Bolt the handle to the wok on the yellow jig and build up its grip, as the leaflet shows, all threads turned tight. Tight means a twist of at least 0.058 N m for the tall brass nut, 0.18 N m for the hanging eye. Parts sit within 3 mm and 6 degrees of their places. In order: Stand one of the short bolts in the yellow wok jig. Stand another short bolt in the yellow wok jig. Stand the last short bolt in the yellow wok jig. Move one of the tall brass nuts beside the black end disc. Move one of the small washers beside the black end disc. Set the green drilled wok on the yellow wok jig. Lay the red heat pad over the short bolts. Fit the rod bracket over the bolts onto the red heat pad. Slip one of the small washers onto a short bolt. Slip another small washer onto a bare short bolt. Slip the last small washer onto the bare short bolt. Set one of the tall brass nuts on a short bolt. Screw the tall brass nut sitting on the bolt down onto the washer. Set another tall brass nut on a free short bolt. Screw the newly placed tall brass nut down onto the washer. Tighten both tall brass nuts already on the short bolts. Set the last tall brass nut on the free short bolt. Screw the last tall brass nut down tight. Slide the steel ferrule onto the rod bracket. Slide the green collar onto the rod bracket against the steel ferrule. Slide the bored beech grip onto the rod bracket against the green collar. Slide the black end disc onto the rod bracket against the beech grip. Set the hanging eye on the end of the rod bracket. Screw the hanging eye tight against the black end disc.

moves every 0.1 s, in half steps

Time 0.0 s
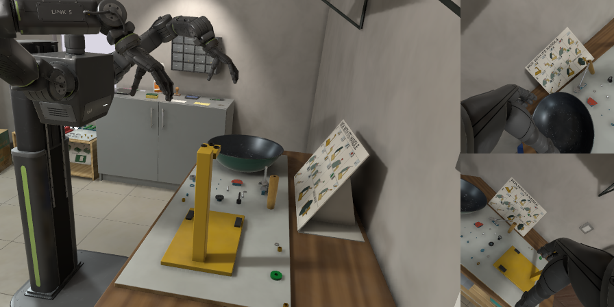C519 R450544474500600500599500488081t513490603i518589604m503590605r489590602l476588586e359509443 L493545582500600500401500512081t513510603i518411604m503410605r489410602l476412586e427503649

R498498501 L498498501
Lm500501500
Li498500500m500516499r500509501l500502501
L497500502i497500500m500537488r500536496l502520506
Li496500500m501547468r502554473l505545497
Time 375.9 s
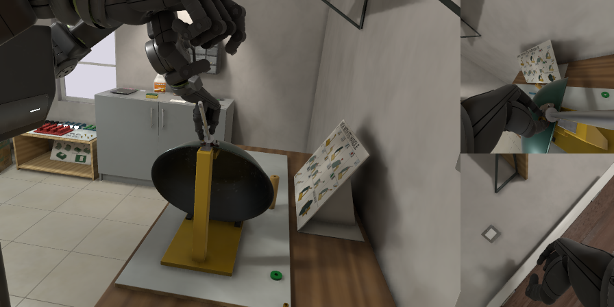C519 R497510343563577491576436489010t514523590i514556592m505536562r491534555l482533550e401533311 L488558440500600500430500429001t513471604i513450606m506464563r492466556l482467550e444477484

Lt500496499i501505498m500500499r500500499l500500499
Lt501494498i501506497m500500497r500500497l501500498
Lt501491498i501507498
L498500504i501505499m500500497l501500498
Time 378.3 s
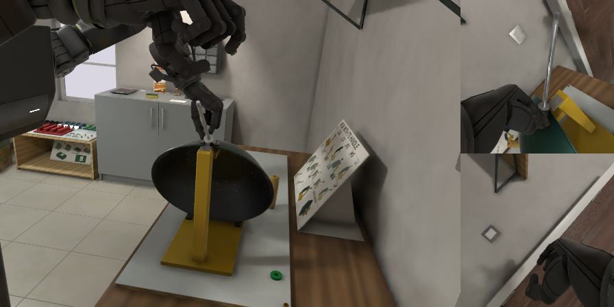C519 R497510342563577491576436489010t514523590i514556592m505536562r491534555l482533550e401533311 L488558439500600500404500527000t517465603i514455604m506464558r492465550l482466545e444489515

L499500506500456500500t494511501i498490501
L499500506500422500500t494509501i499495501l500500501
L498500501500396500500t497503500i500499500l501500501e517466402
L496498498500384500500t500499500i500501500r500500501e502444374
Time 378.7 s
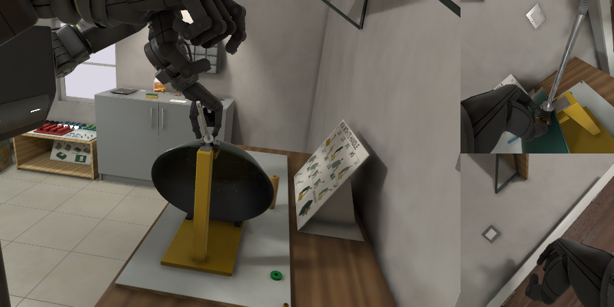C519 R497510343563577491576436489010t514523590i514556592m505536562r491534555l482533550e401533311 L488558440499600500400499491008t511476605i513446606m506464562r492466555l482467548e446487507

L496498498502380499500i500502500l500500501e486432353
L496496501502386499500t501498500l500500501e486450363
L497496502502418499500l500500501
hold
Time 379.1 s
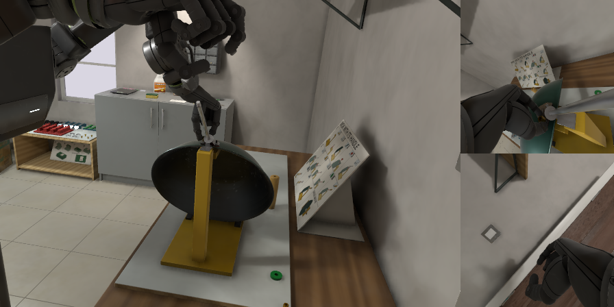C519 R497510342563577491576436488010t514523590i514556592m505536562r491534555l482533550e401533311 L488558440500600500422500438005t512474604i513448606m506464562r492466556l482467549e444478486

L499498506
hold
hold
hold
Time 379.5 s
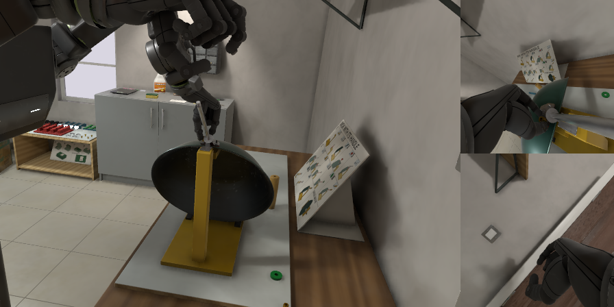C519 R497510343563577491576436489010t514523590i514556592m505536562r491534555l482533550e401533311 L488558440500600500430500429005t512474604i513448606m506464562r492466556l482467550e444478484

Lt501495500i501506500
L498500501
Li501506500
Lt500497499i500504498
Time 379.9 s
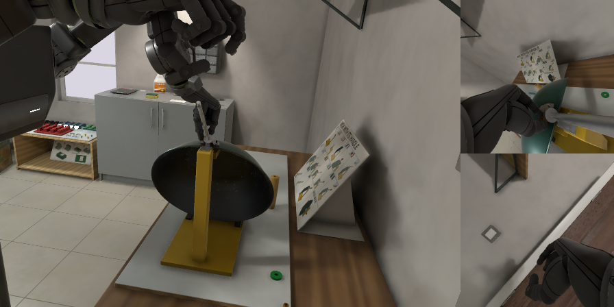C519 R497510342563577491576436489010t514523590i514556592m505536562r491534555l482533550e401533311 L488558440500600500430500429001t513471605i514451606m506464562r492466556l482467550e444478484

Lt500493498i501508497m500500499r500500499l500500499
Lt500491497i501509496m500500497r500500497l501500498
Lt501495498i501504498
L498500504m500500497l501500498
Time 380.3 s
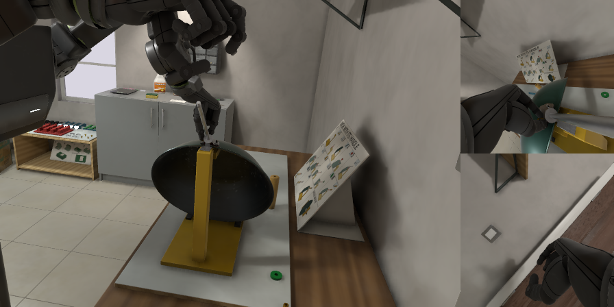C519 R497510342563577491576436489010t514523590i514556592m505536562r491534555l482533550e401533311 L488558440500600500430500429000t512469604i514454605m506464560r492466553l482467548e444478484

L498500504500516500500m500500498r500500498l500500498
L498500504500544500500t500496499m500500498r500500498
L498500504500570500500e491494552
L498500504499586498500
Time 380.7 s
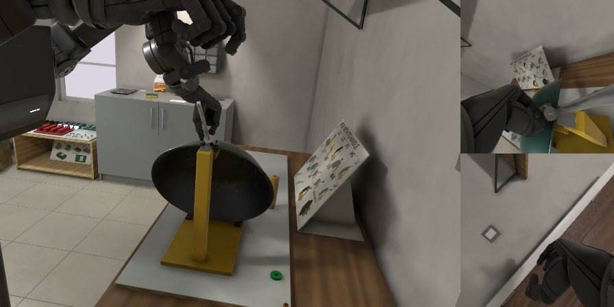C519 R497510342563577491576436489010t514523590i514556592m505536562r491534555l482533550e401533311 L488558440500600500420500440000t513469604i514454604m506464557r492467552l482467546e443477489

L498500504499590498500t500495498i500504499m500499499r500499499l500499499e496514584
L497500502500592500500t500494498i501505499m500499498r500499498e508544605
L498500504500592500500t499493497i501506498l500499498e511560610
L499500506500592500500t499493498i501507497m500500498r500499498e508570610
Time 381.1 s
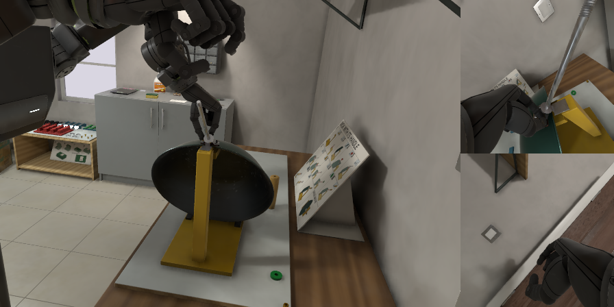C519 R497510342563577491576436489010t514523590i514556592m505536562r491534555l482533550e401533311 L488558439500600501400500494000t514467603i515457604m506463556r492466550l482466545e443482504

L500498507499576498500t500493498i501507497m500500498r500499498
L500498507499548498500l500499499e501542555
Lt498493498m500499498r500499498
Li501506498
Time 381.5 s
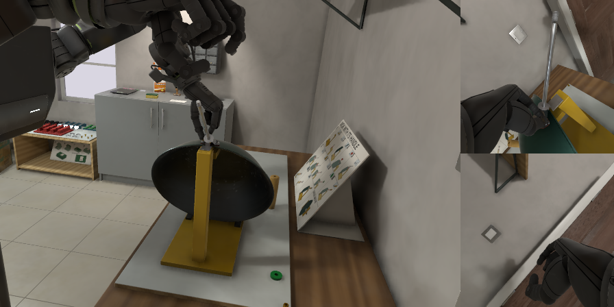C519 R497510343563577491576436489010t514523590i514556592m505536562r491534555l482533550e401533311 L488558439500600501404500527000t517466603i515458603m506463554r492465548l482465544e444489515

Lt496493497
Lt496492497i501507498
hold
L498500504
L498500504500500500500t496491497i501508497
hold
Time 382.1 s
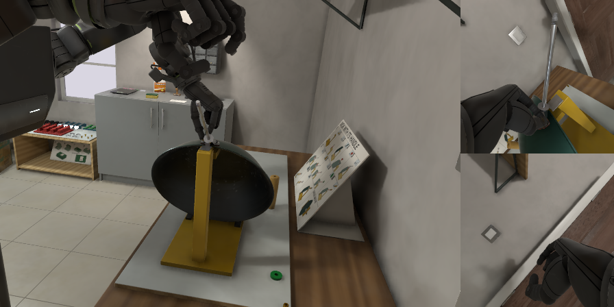C519 R497510342563577491576436489010t514523590i514556592m505536562r491534555l482533550e401533311 L488558439500600500404500529000t516466603i515458604m506462553r492464547l482465543e444490515

hold
L500500507500498500500t497492497
L500500507500496500500t499497499i501503499
L500500507498494501500t500501500i500499500
L500500507500486500500t500502500i500498500
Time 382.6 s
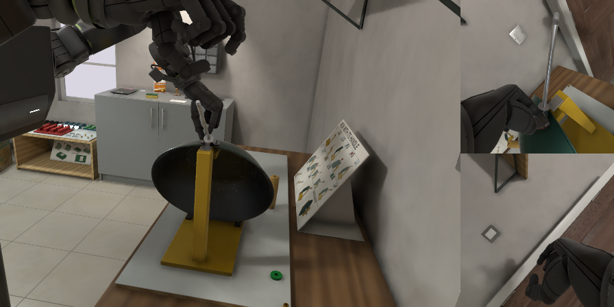C519 R497510342563577491576436489010t514523590i514556592m505536562r491534555l482533550e401533311 L488558439500600500404500527000t517466604i515458605m506462553r492464547l482465543e444490515

L500500507501456502500t499503500i499497500
L499500506501420502500t499504500i499497500e517476431
L497500502500396500500t498505500i499496500e511456397
L497498502500384500500t498505500i500496500e496434368
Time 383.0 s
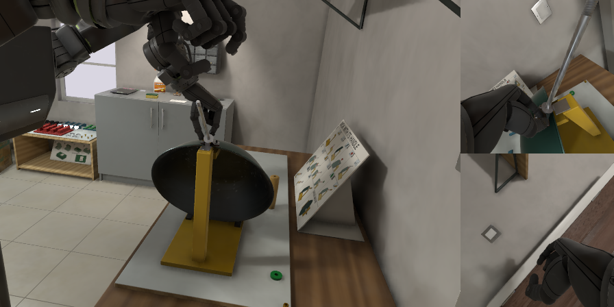C519 R497510343563577491576436489010t514523590i514556592m505536562r491534555l482533550e401533311 L488558440499600500402499483000t517471604i514453605m506462553r492464547l482465543e445486507

L497498502502382499500i500497500e485434354
L497496502502386499500t499501500
L497496502501420497500t500499500e497484413
Lt499499500i500498500m500500503r500502502l500500501
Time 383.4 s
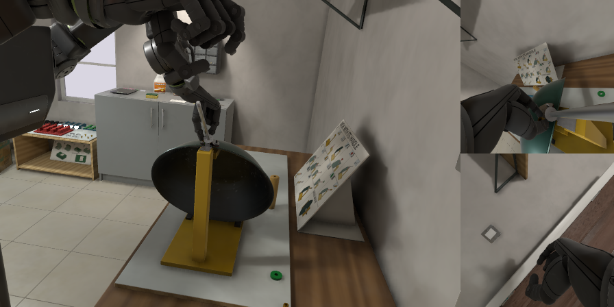C519 R497510342563577491576436488010t514523590i514556592m505536562r491534555l482533550e401533311 L488558440500600500428500431003t516472604i514451605m506462553r492464547l482465543e444478486

L498498504500486500500
L498498504500496500500t498500501i499498501m500501505r500502503l501502503
L497498502t498501501i499498501r500500504l500501503
hold
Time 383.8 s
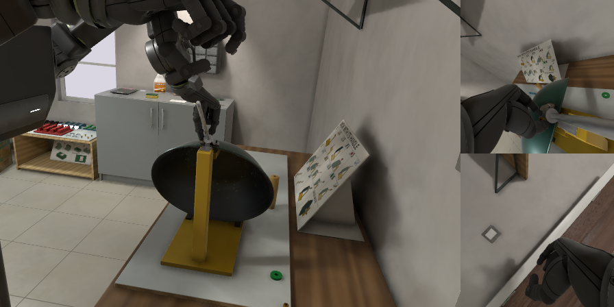C519 R497510343563577491576436489010t514523590i514556592m505536562r491534555l482533550e401533311 L488558440500600500430500429004t514473605i513448606m506463558r492466551l482466546e444477484

Lm500500502r500500503l500500501
Lt499495500i501505500m499500505r500500504l501501504
L499500503
Lt499495500
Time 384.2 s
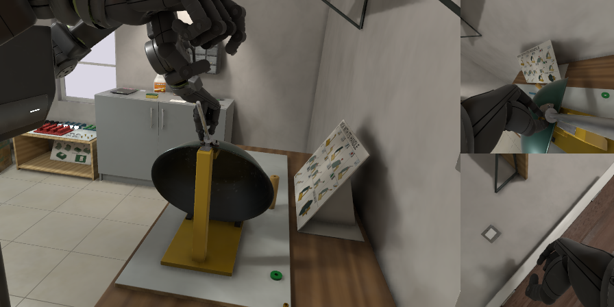C519 R497510342563577491576436489010t514523590i514556592m505536562r491534555l482533550e401533311 L488558440500600500430500429001t513470605i514451606m505463562r492466555l482467549e444477484

L498500504t500498500
Lt500494498i500506498m500500499r500500499l500500499
Lt501493497i501507497m500500497r500500497l500500498
Lt501491497i501509497
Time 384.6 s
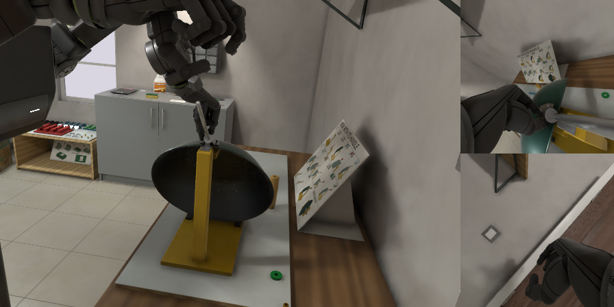C519 R497510342563577491576436489010t514523590i514556592m505536562r491534555l482533550e401533311 L488558440500600500430500429000t513469604i514453605m505463561r492466554l482467549e444478484

L498502504m500500497l500500498
L498500504500516500500m500500497r500500498l500500498
L498500504500544500500r500500498
L498500504500572500500t501490497i502508497m500500497r500500498l501500498
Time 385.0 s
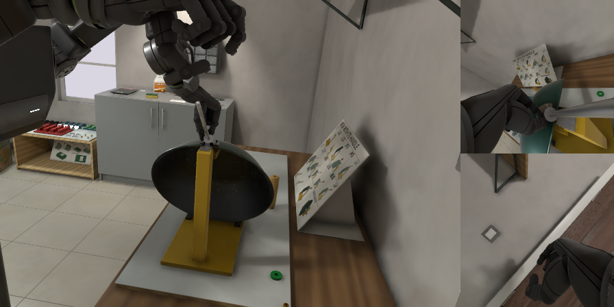C519 R497510342563577491576436489010t514523590i514556592m505536562r491534555l482533550e401533311 L488558440500600500421500439000t513468604i514454605m505463558r492466551l482467547e444477486

L498500504500586500500t501489497i502509497r500500498e491500569
L498500504500592500500t500488496i501510496m500500498r500500498l501499498e496516584
L498500504500592500500t500489496i501510496m500500498r500500498e507542604
L499500506500592500500m500500498r500499498l500500498e510560613
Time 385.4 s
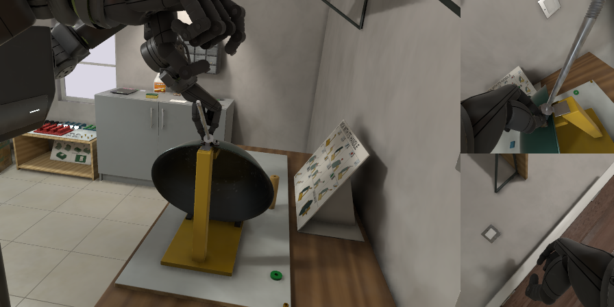C519 R497510342563577491576436489010t514523590i514556592m505536562r491534555l482533550e401533311 L488558439500600501401500488000t515463603i514458604m505463555r492466549l483466545e443479499

L498500508497592499500m500500498l500500498
L498500508499576498500
L499500506499548498500m500499499r499499499l500499499e499532549
L499500506
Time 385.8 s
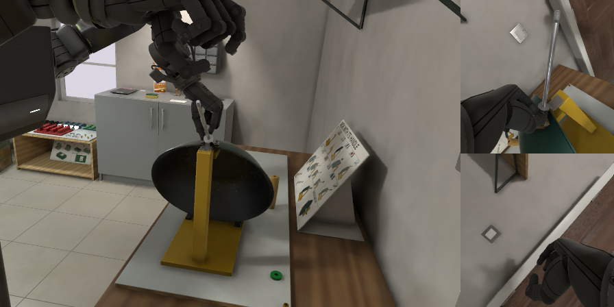C519 R497510342563577491576436489010t514523590i514556592m505536562r491534555l482533550e401533311 L488558439500600500404500527000t517463603i514458604m505462553r492465548l482466543e443487514

hold
Lr500499499l500499500
hold
Ll499500500
Lt496498499i501504498m500500501r500500501l500501501
L499500506500498500500t495505501i499497500m500502504r500501503l501501503
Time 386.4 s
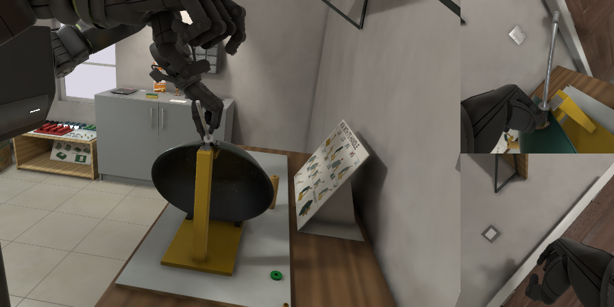C519 R497510342563577491576436489010t514523590i514556592m505536562r491534555l482533550e401533311 L488558440500600500404500528000t518462603i514457604m505462554r492464547l481465543e443488515

L499498506500494500500t495511502i499491501m500502507r500503506l501502505
L499498506500486500500t494512502i498490502m500501504r500502507l501501506
L499498506500456500500t494512501i499491501l500501504
L497500507501422502500t493510501i499496501m500500502l500500503e514478435
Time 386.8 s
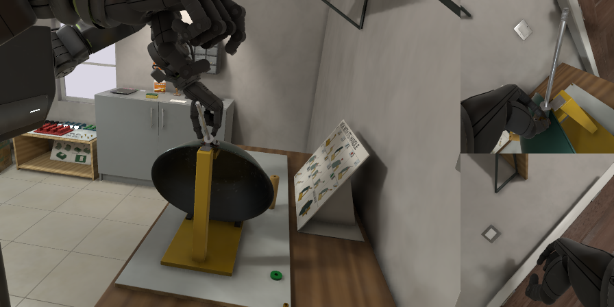C519 R497510343563577491576436489010t514523590i514556592m505536562r491534555l482533550e401533311 L488558440500600500401500514005t513474604i513448605m505463559r492466555l482467549e444488513

L497500502500396500500t496505500i500499500m500500502l500500501e516466401
L496498498500384500500t500499500e501446372
L496498498502380499500m500500502e486436353
L497496499502386499500i500501500e483452362
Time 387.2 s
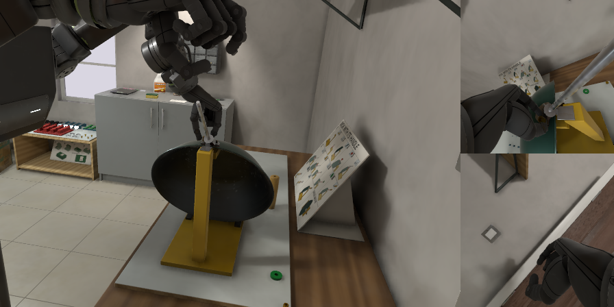C519 R497510343563577491576436489010t514523590i514556592m505536562r491534555l482533550e401533311 L488558440499600500413499450006t512475604i513448606m505463561r492466555l482467550e444480495

L497496502502418499500t501498500
hold
hold
hold
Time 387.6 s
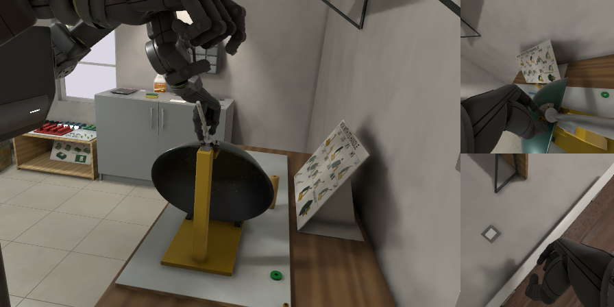C519 R497510342563577491576436489010t514523590i514556592m505536562r491534555l482533550e401533311 L488558440500600500430500429005t512473604i513448606m505464562r492466555l482467550e443477483

hold
hold
Lt500495500i501506500
hold
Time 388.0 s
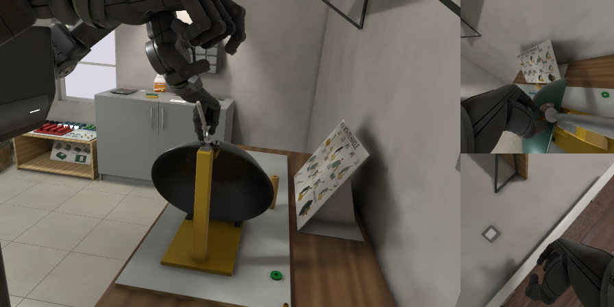C519 R497510342563577491576436489010t514523590i514556592m505536562r491534555l482533550e401533311 L488558440500600500430500429002t513472605i513450606m505463562r492466555l482467550e443477483

Li501507500
Lt500497499i500505498
Lt501493497i501508496m500500498r500500499l500500499
Lm500500497r500500497l500500498
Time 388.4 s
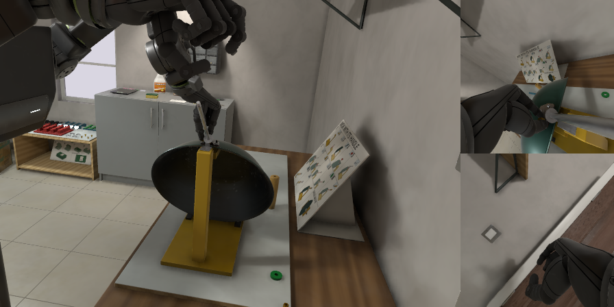C519 R497510343563577491576436489010t514523590i514556592m505536562r491534555l482533550e401533311 L488558440500600500430500429000t513470604i514454606m505463561r492466555l482467550e443477483

Lt501494498i501504497
L497500502m500500497l501500498
L498500504499516498500t500496499i500502499r500499498l501500498
L498500504499544498500m500500497
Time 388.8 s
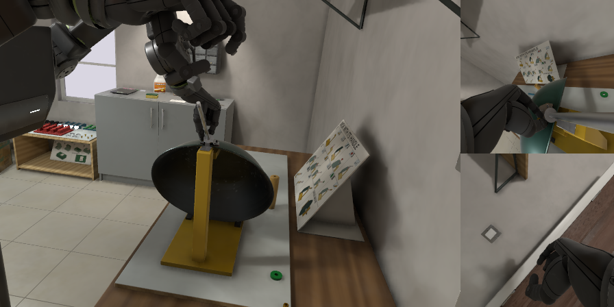C519 R497510342563577491576436489010t514523590i514556592m505536562r491534555l482533550e401533311 L488558440500600500426500432000t513469604i514454605m505463558r492466552l482467547e443477484

L498500504500570500500
L498500504500586500500i501504499r500499499l500499499
L498500504500592500500t500495499i501505499r500499498e503522592
L498500504500592500500t499493498i501506498m500499498l500499498e513550609
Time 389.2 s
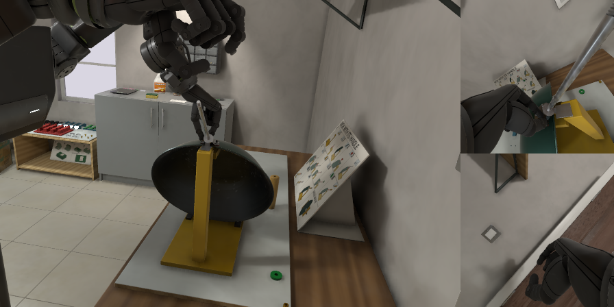C519 R497510342563577491576436489010t514523590i514556592m505536562r491534555l482533550e401533311 L488558440500600500405500468000t514469604i514455605m505463556r492465550l482466546e442477495

L498500504499592498500t499492497i501506498r500500498e517572619
L499500506499592498500i501507497m500500498r500499498l500500498
L500498507499576498500t499493497i501507497m500500498l500499498
L500498507499548498500
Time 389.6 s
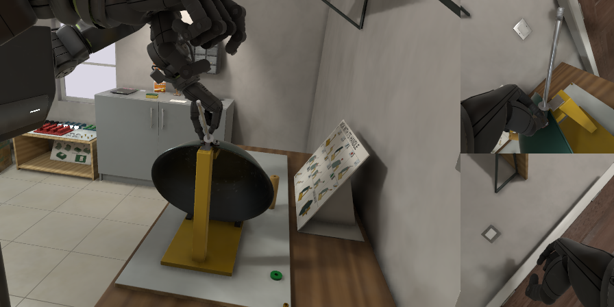C519 R497510343563577491576436489010t514523590i514556592m505536562r491534555l482533550e401533311 L488558439500600501403500523000t517466603i514458604m505463554r492464548l482465543e444487512

Lr499500499
Lt496493497
hold
hold
L498500504
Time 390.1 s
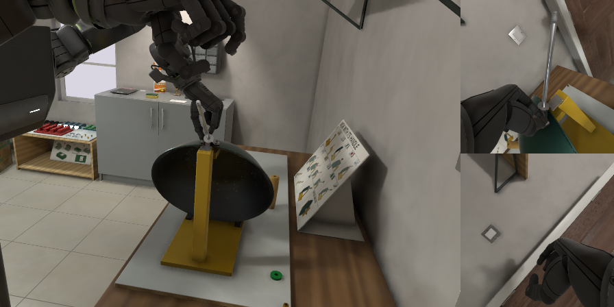C519 R497510342563577491576436489010t514523590i514556592m505536562r491534555l482533550e401533311 L488558439500600500404500528000t517466603i514457604m505462553r491464547l482465543e443488515

hold
hold
Li501507497
Lt496494498i501506498
